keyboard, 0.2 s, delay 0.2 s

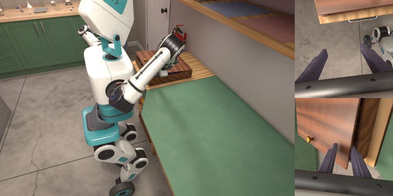R 48 707 1096, -28 71 65, 15 70 -70, 35. L -188 610 1328, 0 100 0, 32 0 -95, 89. Base. Camera 812, -1 66 75, 100 1 0

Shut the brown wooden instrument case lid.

R> d1 f3 s4 l1 x1
